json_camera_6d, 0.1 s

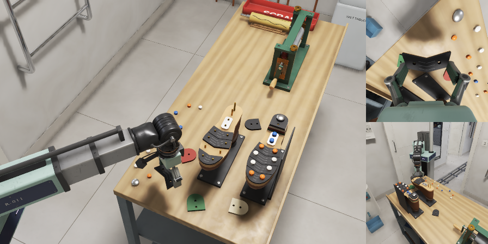R -42 171 1328, 2 66 75, -49 -65 58, 87. Base. Camera 1210, -1 -66 -75
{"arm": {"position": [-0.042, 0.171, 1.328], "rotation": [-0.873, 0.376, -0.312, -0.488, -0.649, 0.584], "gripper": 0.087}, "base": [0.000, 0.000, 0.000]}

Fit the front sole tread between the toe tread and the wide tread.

{"arm": {"position": [-0.031, 0.142, 1.307], "rotation": [-0.989, 0.120, -0.086, -0.147, -0.739, 0.657], "gripper": 0.077}, "base": [0.000, 0.000, 0.000]}
